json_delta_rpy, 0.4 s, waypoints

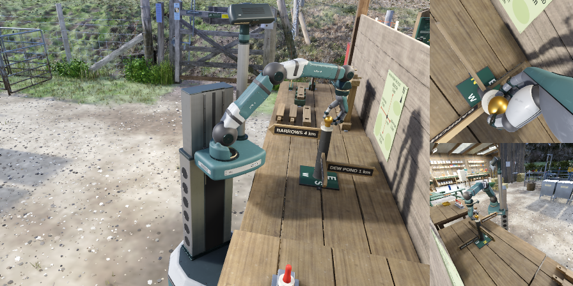R 201 526 343, -33 -50 -80, 43 67 -60, 33, tips 13 22 124, 22 69 125, 4 71 125. Base. Camera 1152 -734 931, -76 47 -44, 53 85 1

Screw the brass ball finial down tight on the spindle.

{"arm": {"position": {"x": 2.5, "y": 0.2, "z": 0.6}, "rotation": {"roll": 0.1, "pitch": 0.0, "yaw": -53.6}, "grip": 0.18, "thumb": {"thumb_x": 5.1, "thumb_y": 14.0, "thumb_z": -3.0}, "index": {"index_x": -1.0, "index_y": -8.0, "index_z": -2.0}, "middle": {"middle_x": 0.0, "middle_y": -5.1, "middle_z": -1.0}}}
